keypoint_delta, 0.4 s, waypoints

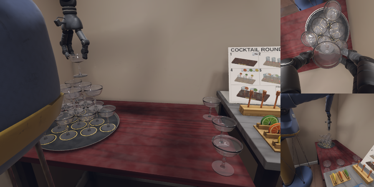R -312 82 822, 1 100 0, -86 1 51, 80, tips 0 -53 176, 15 49 178, -15 49 178. Camera 446, -1 34 94, 100 3 0

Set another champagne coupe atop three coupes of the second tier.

R458512493486500508511499493t500511499i500491499m500491499
